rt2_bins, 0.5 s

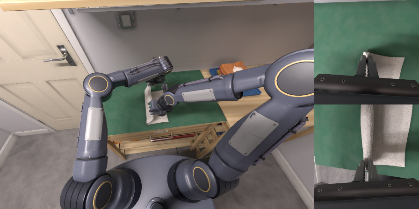R 385 -29 898, 23 38 -90, 9 -92 -37, 8. L 602 -26 900, 35 34 -87, 12 -94 -32, 4. Base. Head -7 54. Camera 45 -9 1451, 58 -7 -81, -12 -99 0

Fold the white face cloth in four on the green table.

0 128 125 126 130 128 128 244 128 124 126 129 127 128 255 128 128 128 128 128
